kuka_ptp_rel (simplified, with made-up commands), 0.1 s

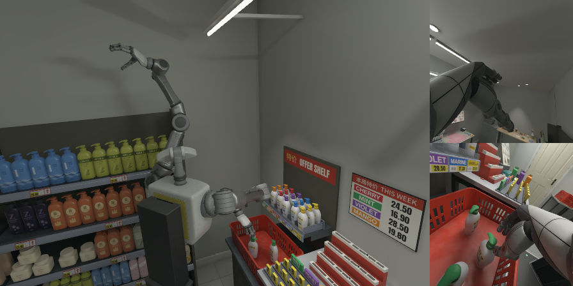R joints 73 24 -103 69 -96 100 13, 524 -175 816, 9 -22 -97, -59 -80 13, 35, tips 14 25 134, 25 76 135, 7 77 135, -11 44 72. L joints 150 15 62 58 144 -56 70, 60 359 2042, -63 76 -17, 57 29 -77, 104, tips 9 10 133, 25 -112 135, 6 -113 135, -11 -113 131. Torso joints 800. Base. Camera -729 -760 1855, 81 54 -25, 54 -84 -7

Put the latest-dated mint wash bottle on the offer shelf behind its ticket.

R: PTP_REL {A1 -0.91, A2 -0.01, A3 1.17, A4 -2.65, A5 2.01, A6 0.38, A7 1.75}
R: GRIP(35.1)
